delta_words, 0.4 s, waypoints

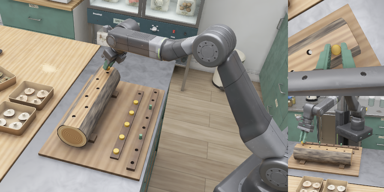R -97 671 999, -35 90 26, 61 0 79, 19. Camera 838, 6 64 77, 100 -9 0

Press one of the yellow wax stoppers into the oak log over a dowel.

R left 1 down 17 tipaway 0 close 19
